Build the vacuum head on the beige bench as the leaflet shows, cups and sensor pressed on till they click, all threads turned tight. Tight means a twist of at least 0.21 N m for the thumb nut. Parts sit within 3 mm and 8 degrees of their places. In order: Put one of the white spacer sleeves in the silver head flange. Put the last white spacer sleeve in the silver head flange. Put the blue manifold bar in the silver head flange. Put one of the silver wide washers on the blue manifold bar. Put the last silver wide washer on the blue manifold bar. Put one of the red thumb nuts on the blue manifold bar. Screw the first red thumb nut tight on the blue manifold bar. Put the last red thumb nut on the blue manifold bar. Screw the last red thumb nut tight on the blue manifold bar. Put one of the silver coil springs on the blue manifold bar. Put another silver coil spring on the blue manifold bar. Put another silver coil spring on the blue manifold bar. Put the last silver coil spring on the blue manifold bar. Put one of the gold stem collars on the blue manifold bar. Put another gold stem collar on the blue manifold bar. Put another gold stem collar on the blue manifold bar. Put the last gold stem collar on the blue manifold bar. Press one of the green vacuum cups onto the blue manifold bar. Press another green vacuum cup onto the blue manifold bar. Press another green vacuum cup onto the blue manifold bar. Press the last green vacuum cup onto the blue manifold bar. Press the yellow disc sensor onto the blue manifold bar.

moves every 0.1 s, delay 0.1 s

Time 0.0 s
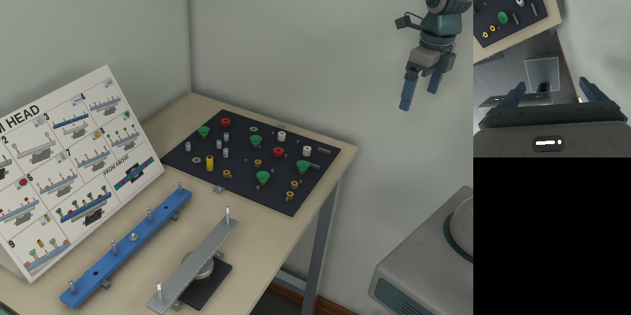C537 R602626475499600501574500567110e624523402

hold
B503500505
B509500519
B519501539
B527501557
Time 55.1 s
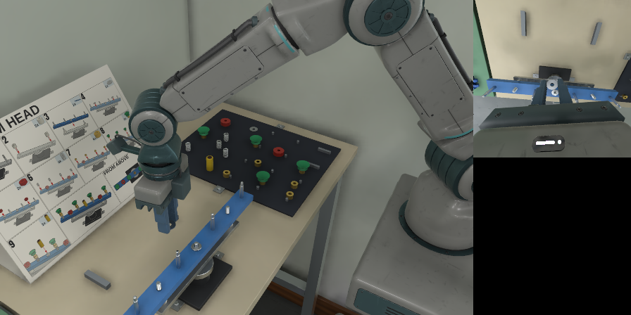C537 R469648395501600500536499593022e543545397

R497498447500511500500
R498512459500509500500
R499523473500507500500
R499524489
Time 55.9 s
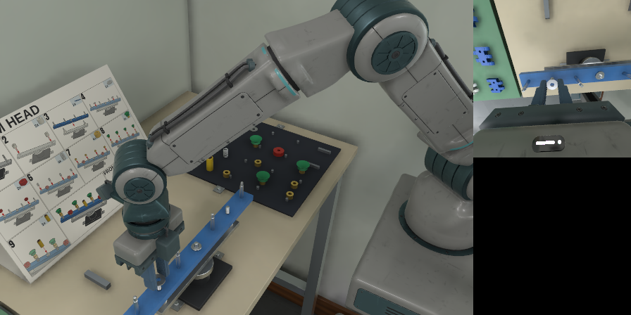C537 R468655371501600500552500585022e541551384

hold
hold
R500500501
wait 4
R499501501499500500500
R499502501
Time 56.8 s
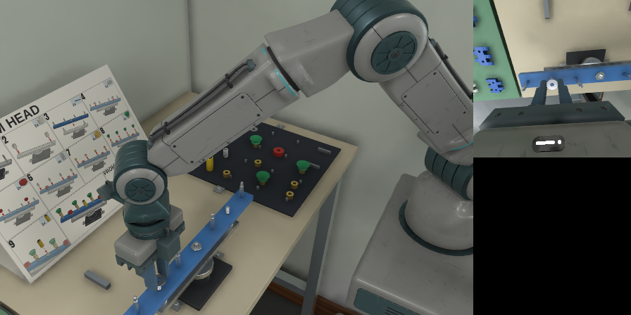C537 R468655371501600500552500586022e541551384

R499504501
R500505500
R501505500
R501505501
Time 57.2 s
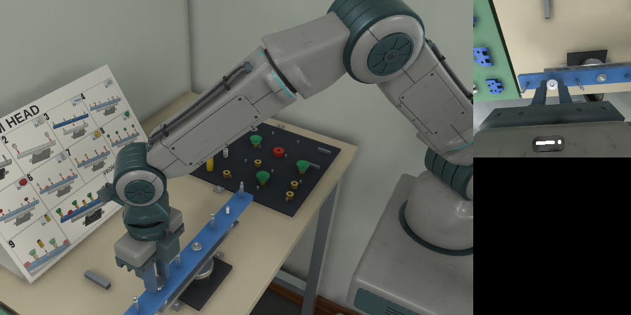C537 R467657371501600499552501586022e540551385

R500505501
R500505501
R500505501
R501505500
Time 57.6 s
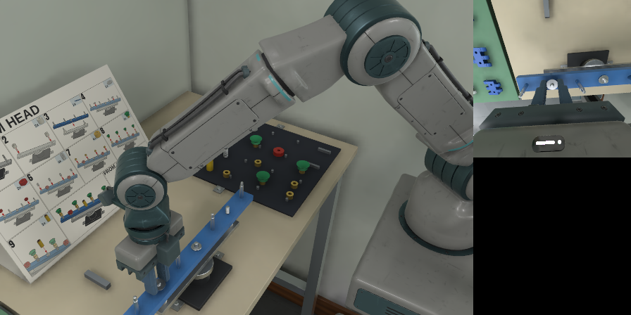C537 R467659371501600499552501586022e539552385

R501506500
hold
R500502501
hold
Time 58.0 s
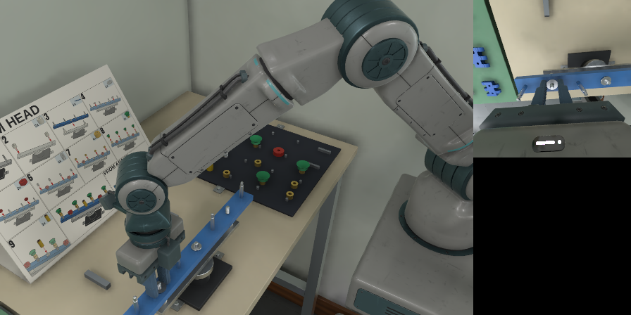C537 R467660371501600499552501586022e538553384

hold
R500500501500500500512
hold
hold
hold
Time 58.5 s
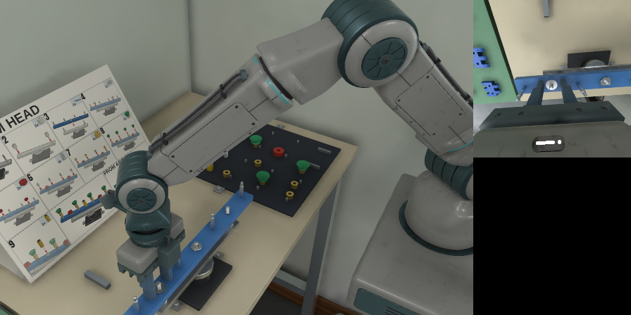C537 R467660371501600499552501586034e538553385

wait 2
R501491500
R501479503
R504465513
R507460525
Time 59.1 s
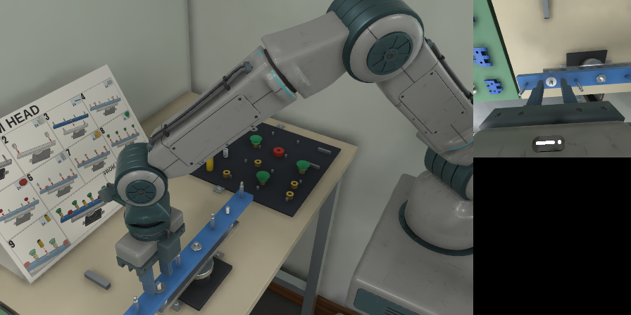C537 R468655372501600499552501586034e540551385

R511465539
R514475548
R516487554
R516495555
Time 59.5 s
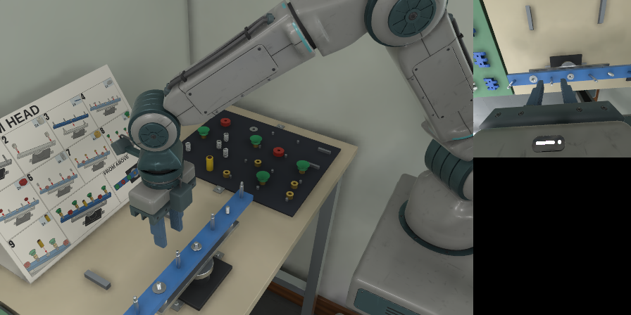C537 R472643388500600499552501586034e547543393

R517502556
R517507556e506494518
R517509556
R516511555
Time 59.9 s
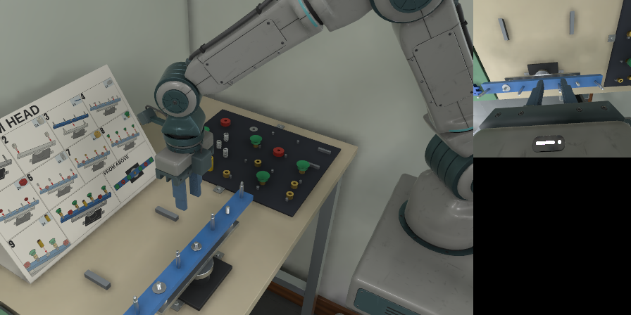C537 R479644410500600499552501586034e551539402

R516511555
R517512556
R517511555
R517512555
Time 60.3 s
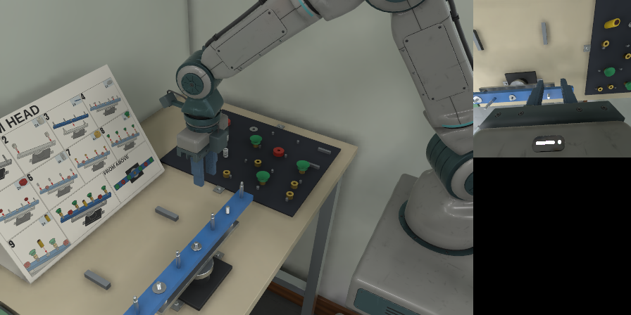C537 R485649432500600499552501586034e552538410

R516512555
R516512555
R517512555
R516511555
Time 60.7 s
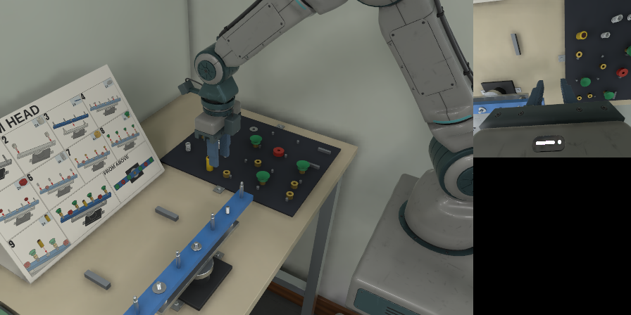C537 R491653454500600499552501586034e550539420

R516511555
R516512555
R517512555
R517512555e494513528
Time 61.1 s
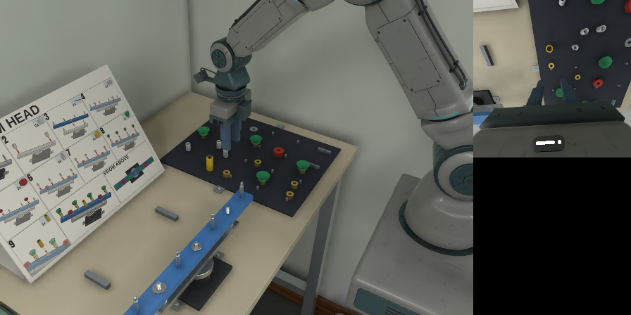C537 R497658477500600499552501586034e548543431

R517512554
R516512554
R516512555
R516512555
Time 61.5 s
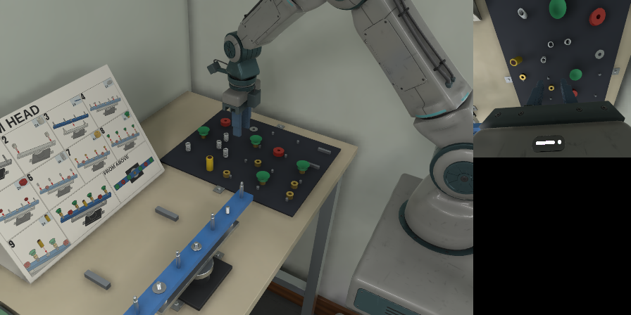C537 R504663498500600499552501586034e546549444

R516512554
R516512553501500501500
R515511548
R512511539
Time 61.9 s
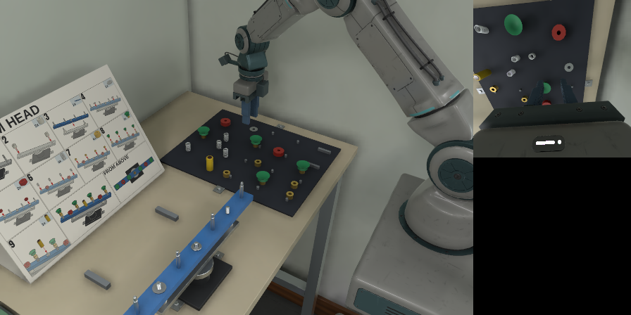C537 R510668520500600500552501586034e547557458

R507511525
R503510513
R501506504
hold
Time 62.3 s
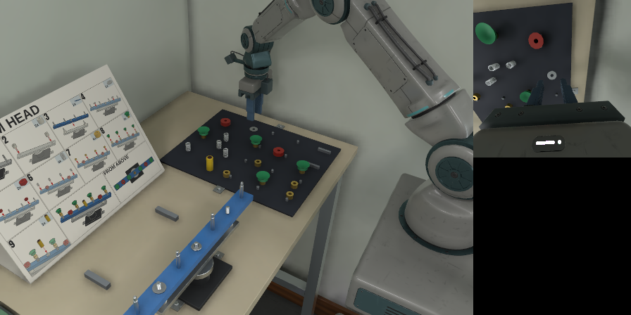C537 R513672530500600500552500586034e547564466

hold
hold
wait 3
R500506500
R500512500
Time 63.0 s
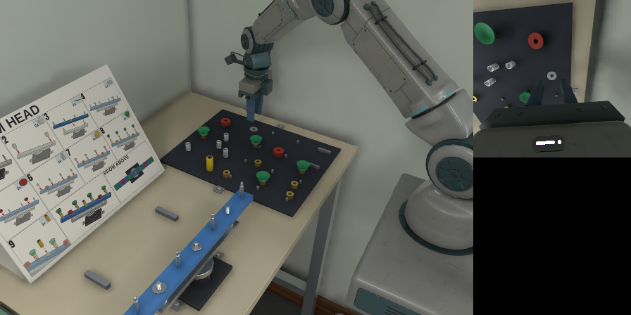C537 R513672529500600500552500586034e547564466

R500519499
R500520499
R500519499
R500515500
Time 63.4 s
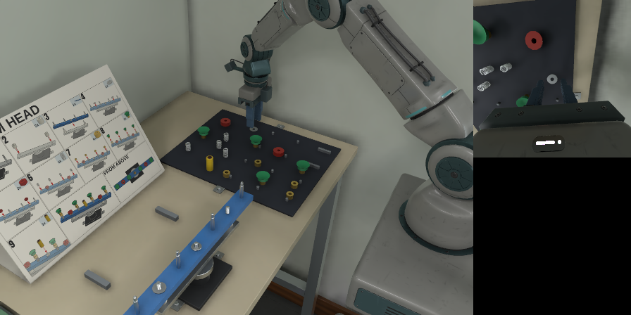C537 R513678529500600500552500586034e546567468

R500509500
R501505500
hold
R500502500
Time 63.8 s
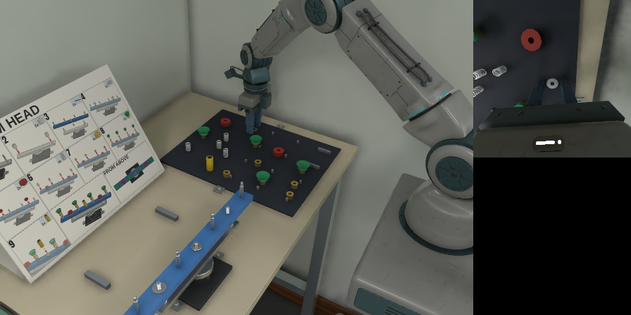C537 R513683529500600500552500586034e545569469

hold
R500501500500500500497
hold
R500501501500500500497
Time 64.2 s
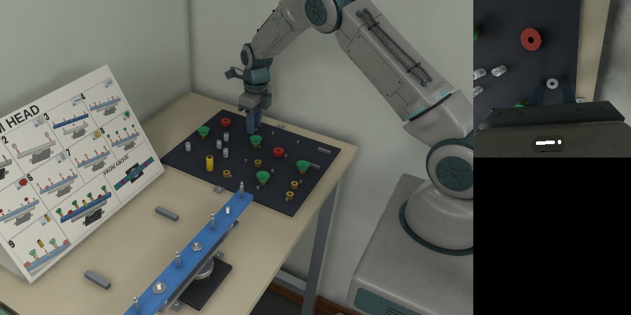C537 R513683529499600500552500586031e545569469

hold
R500501501500501500497
hold
R500501500500500500497
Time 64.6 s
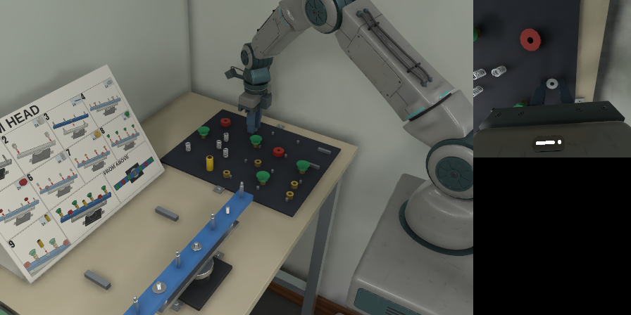C537 R513683529499600500552501585025e545569469

hold
R500501500500500499497
hold
R500501500500500500500
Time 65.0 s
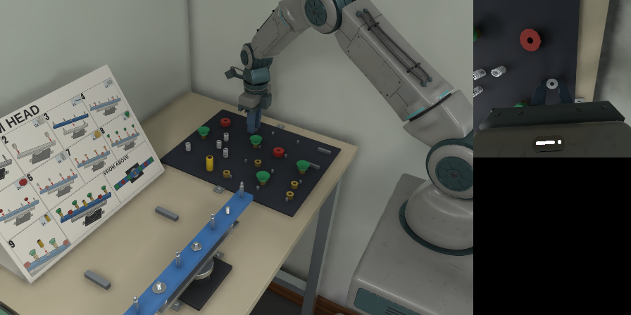C537 R513683529500600500552500585023e545570469

hold
hold
R499492497
R499483492500500500497
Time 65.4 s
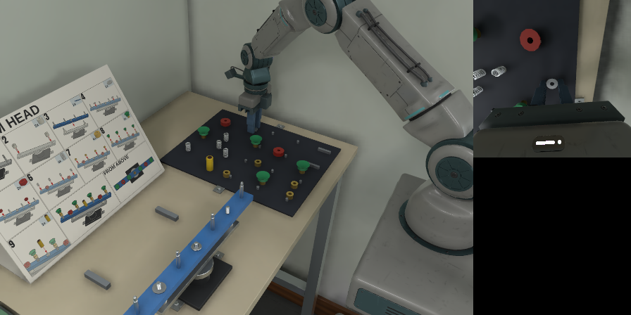C537 R513683529499600500552500585023e545570469

R496472479
R495468465
R492470454e500468463
R492476449500500499500
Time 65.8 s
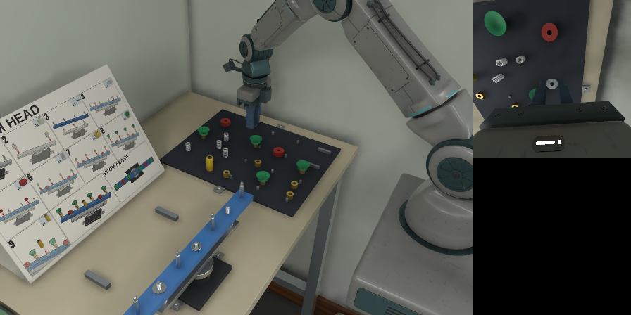C537 R511672519499600500552500585023e547561462

R491481447
R491483446
R491483446
R491483445
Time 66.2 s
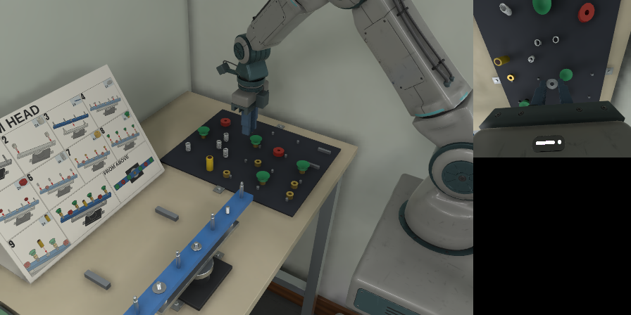C537 R508665498500600500552500585023e547550447

R491483445
R491483446
R491483447
R491483446
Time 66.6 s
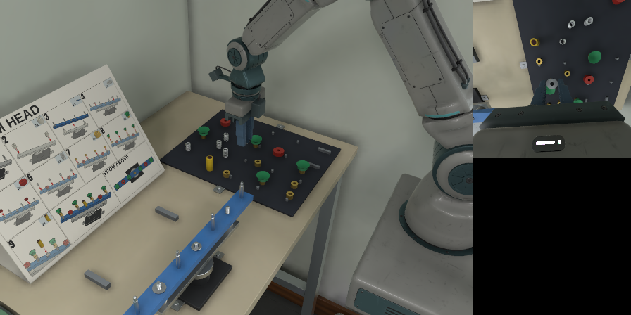C537 R504658476500600500552500585023e551541433

R491483446
R491483446
R492484446
R492484446
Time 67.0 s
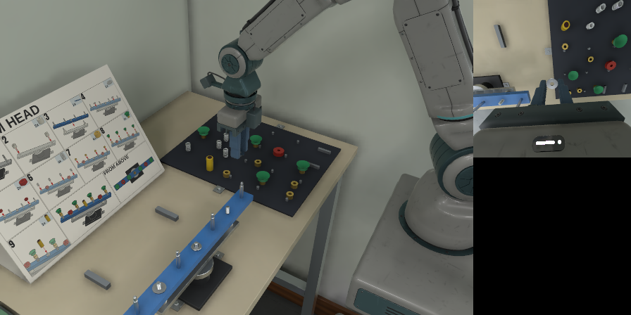C537 R501651454500600500552500585023e557536422

R491485445
R490487445
R491494445
R492502449
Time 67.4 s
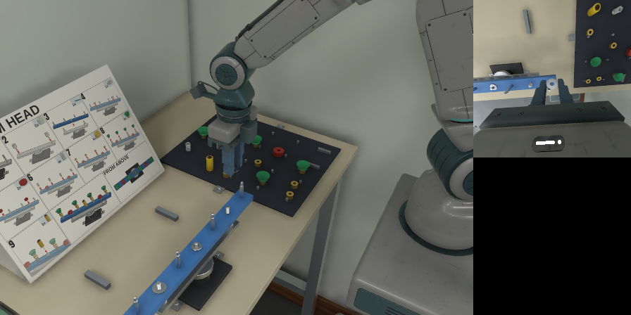C537 R498645432500600500552500585023e562532413

R494515461
R496524475
R498524489
R500517497
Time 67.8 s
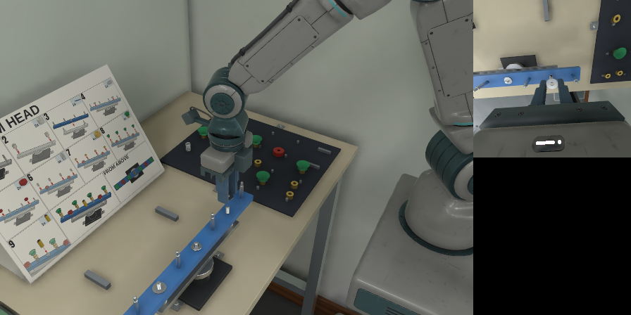C537 R496652418501600500552500585023e560533407

R500508500
hold
R500500500
hold
hold
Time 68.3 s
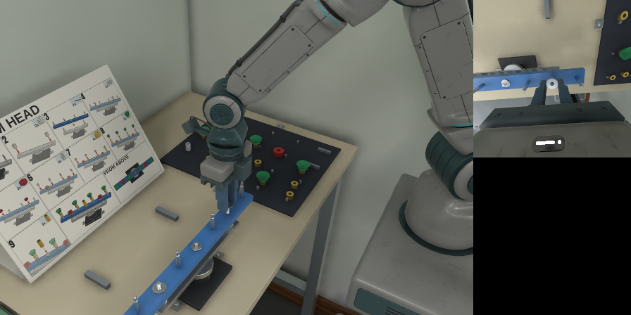C537 R496655418500600499552500585023e557535407

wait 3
R500502501
R500504501
R501506501
R501506500
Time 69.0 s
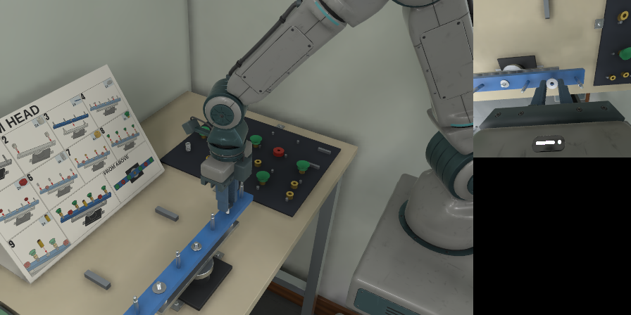C537 R496656418500600499552500585023e556535407

R501506500
R500506500
R500506500
R500506500
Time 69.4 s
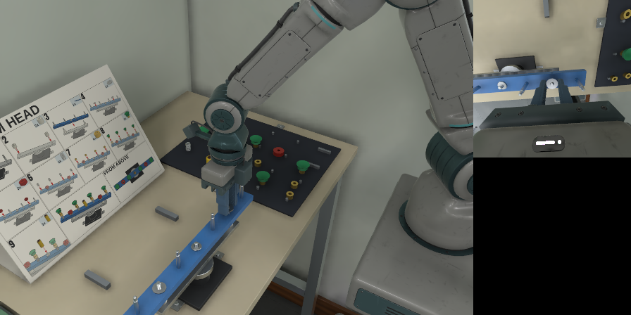C537 R496658418500600499552500585023e555536407

R500506500
R500504500
R500502500
hold
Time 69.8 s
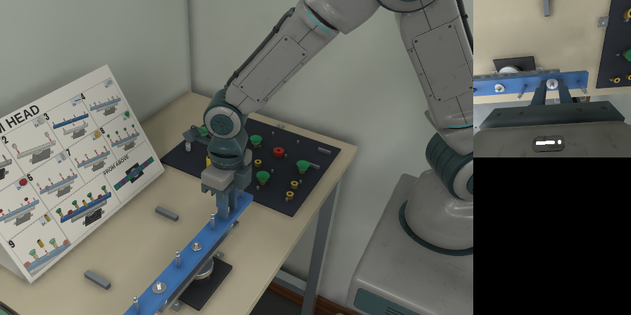C537 R496660418500600499552500585023e553537407

hold
hold
R500500500500500500511
hold
hold
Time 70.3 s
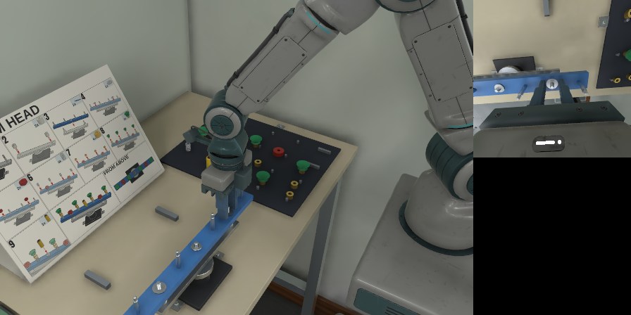C537 R496661418500600499552500585034e553537407

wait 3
R501490501
R501479503
R503465509500497500500
R507458517500494500500
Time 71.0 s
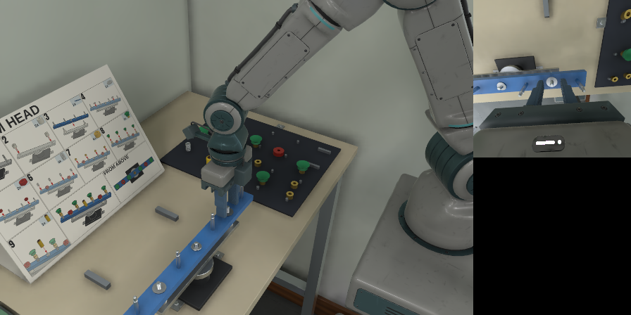C537 R496657418500600499552500585034e556535407

R513462531500490500500
R518474542500487500508
R521490550500485499500
R521502551500485499500e505499514
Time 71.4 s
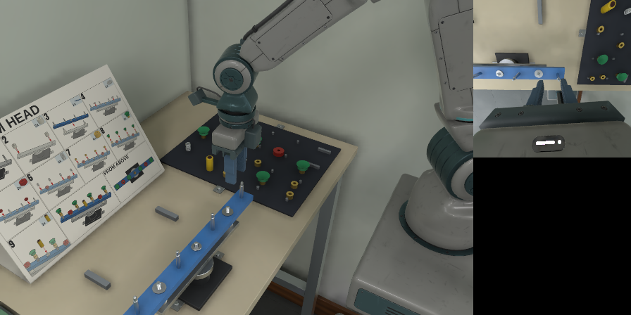C537 R501643429500600500541500591040e567530412

R522511551500485500500e498502515
R522516550500485500500
R521520550500484500500
R520523549500484500500
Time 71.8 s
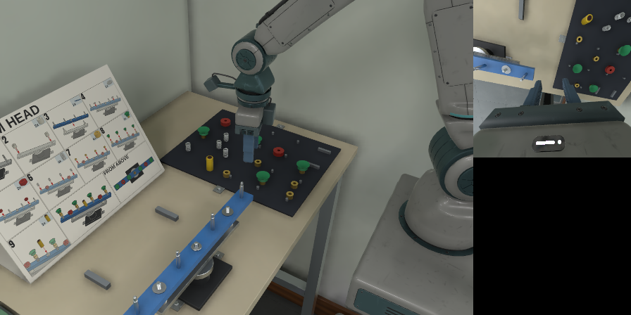C537 R509646450500600499521501598042e567530418

R520524548500485500500
R521524548500485500500
R520524548501485500500
R520524548501484500500
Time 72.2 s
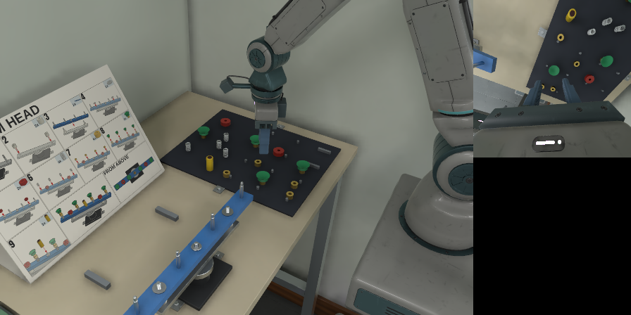C537 R517655469500600499500501600042e563534429

R520523548500484501500
R520523546500485501500
R518522541500488500500
R514520533501491500500
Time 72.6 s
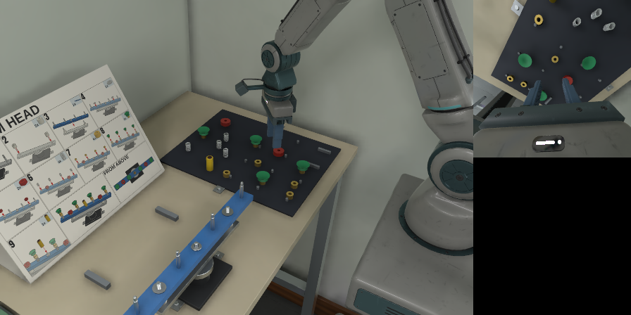C537 R525664488500600499478500598042e560540444

R508516521501495500500
R505512511
R501507503500500500500
hold
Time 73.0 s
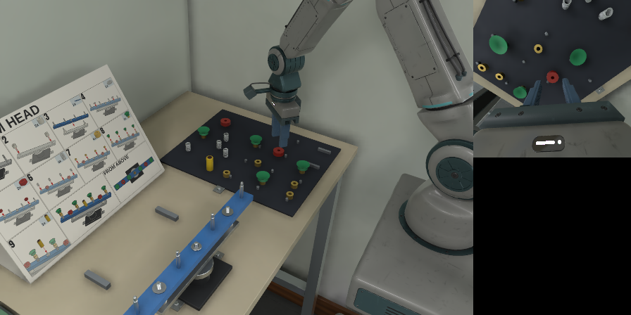C537 R528671498500600500470500595042e559545453

R500500500
hold
hold
R500505500e495503500
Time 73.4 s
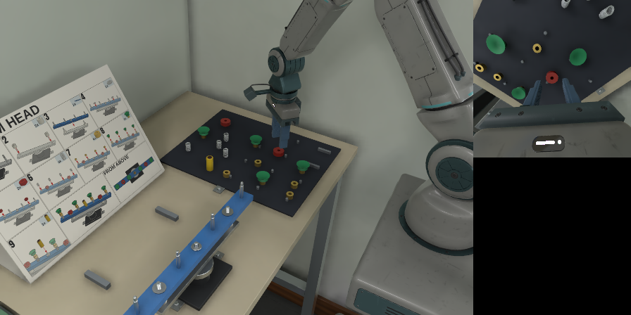C537 R529672498500600500470500595042e559545453

R500511500
R500518500
R500520500
R500518500
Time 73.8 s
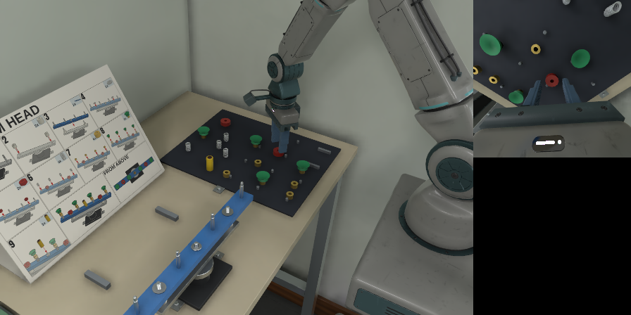C537 R529677498500600500470500595042e557547454

R500513500
R500508500
hold
hold
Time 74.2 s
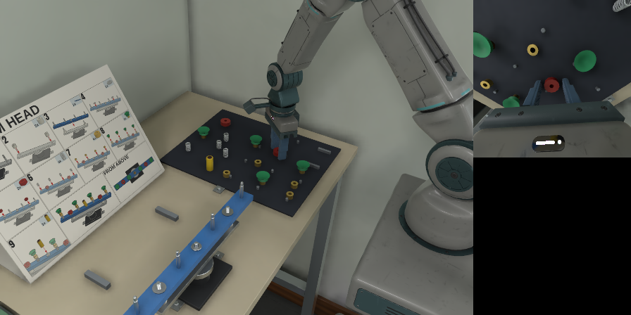C537 R529682499500600500470500595042e555550457

R500500500
R500500500500500500460
R500500500500500500460
R500500500500500500470
hold
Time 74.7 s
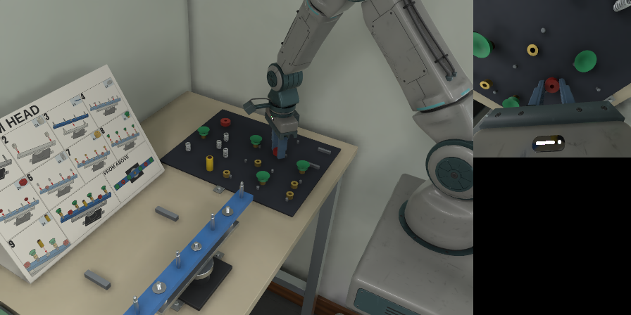C537 R529682499500600500470500595028e555551458

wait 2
R500490500
R500479499500499500500
R498462496500496500500
R496452492500492500500
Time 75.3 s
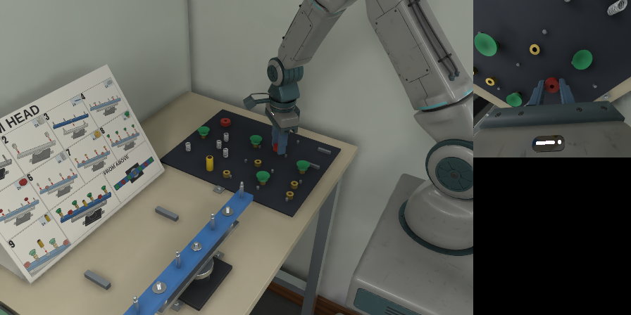C537 R528677498500600500469500595028e556548456

R491449482500488500500
R486454471500484500500
R480463461500481500500
R478471456499481499500
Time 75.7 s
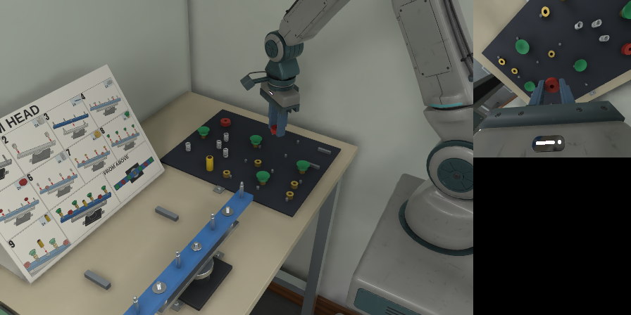C537 R524657490499600500453499588028e564538444

R477479452499481499500
R475485450499481500500
R475489448500481500500
R474492448500481500500
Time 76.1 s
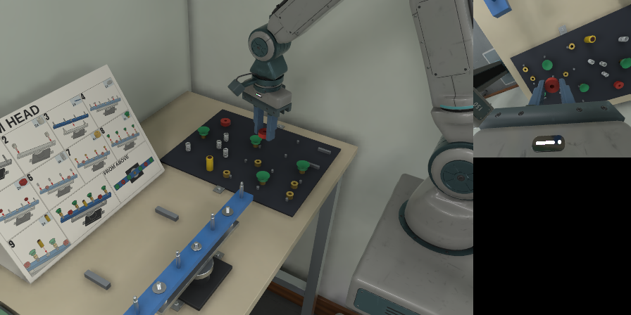C537 R515649470500600500431500572028e568533434

R474494448500481500500
R474496448499481500500
R475497448499481500500
R474497447499481500500
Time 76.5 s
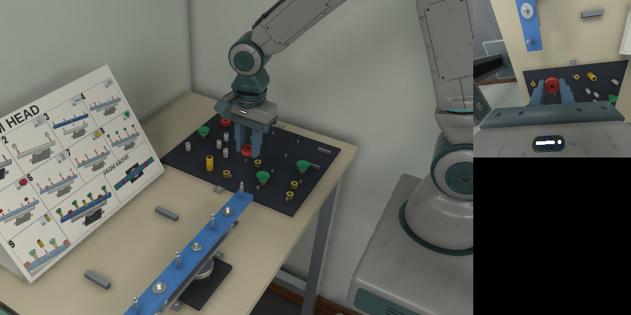C537 R505647449500600500414500552028e567531427

R474497447500481500500e489502484
R474496448500481500500e488503484
R475496448500481500500
R474496448499481501500
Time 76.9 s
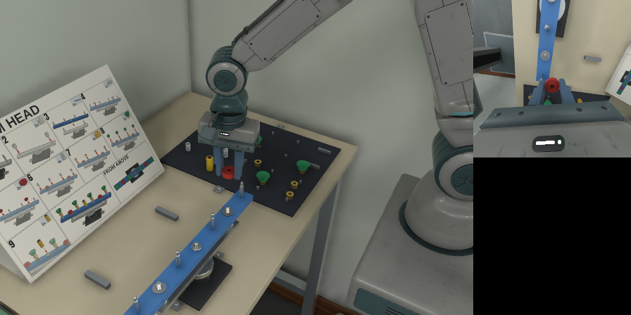C537 R495646428501600500404501527028e563532421

R474497448499481501500
R474497448500481500500
R474496447500481500500
R475497447500481500500
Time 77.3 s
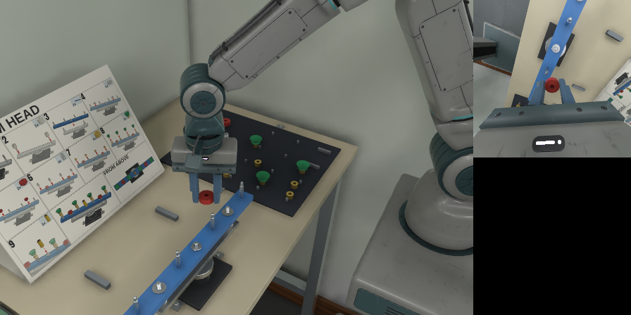C537 R485644407501600500400501501028e557535416

R475497448499481500500
R474498448499481501500
R474501448500481501500
R476507450500482500500
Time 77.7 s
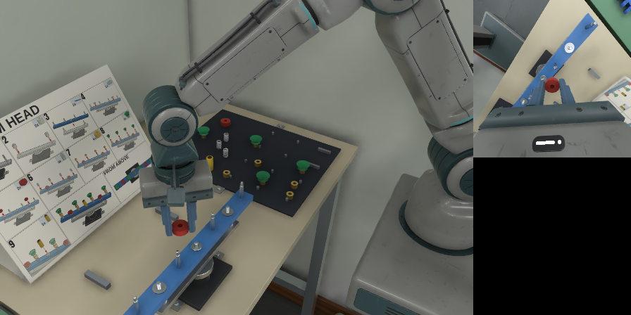C537 R475643386500600500403500474028e548540411

R481516460500485500500
R487524473499489500500
R494523487499494501500
R498517496
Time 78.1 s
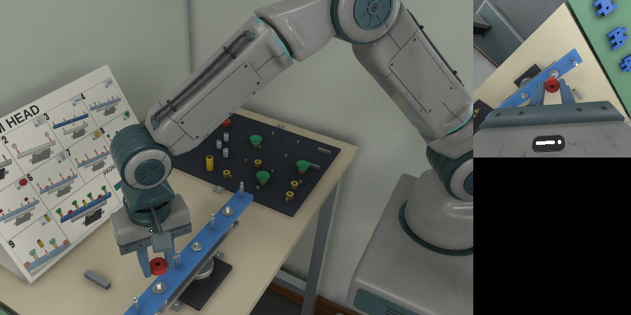C537 R468650371501600500410501456028e538549405

R500508500
hold
hold
hold
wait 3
